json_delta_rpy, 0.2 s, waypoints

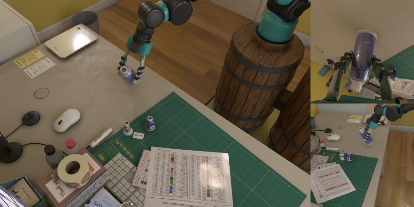R 481 730 100, 8 45 -89, -95 -23 -20, 57. Camera -102 1187 834, 43 -45 -78, -73 -69 0

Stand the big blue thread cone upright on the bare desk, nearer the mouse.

{"arm": {"position": {"x": 4.3, "y": 10.0, "z": 0.2}, "rotation": {"roll": 7.4, "pitch": 3.9, "yaw": -3.8}, "grip": 0.46}}
